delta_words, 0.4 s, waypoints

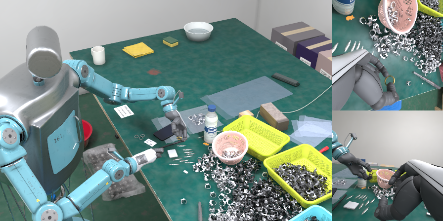R -68 1154 1331, 27 63 73, 89 -44 6, 21, tips 17 22 107, 17 72 108, 6 43 74. L 38 1158 1441, -6 23 -97, -52 -84 -16, 8, tips 18 -30 107, 18 -62 108, 6 -45 64. Camera 1311, -1 57 82, 100 1 0

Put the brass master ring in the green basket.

R left 4 up 6 near 13 tipnear 5 tipleft 2t500500501i500500500m500500500 L right 98 up 14 away 17 tipaway 14 ccw 11 tipright 1 close 3t500498498i500504498m500500500
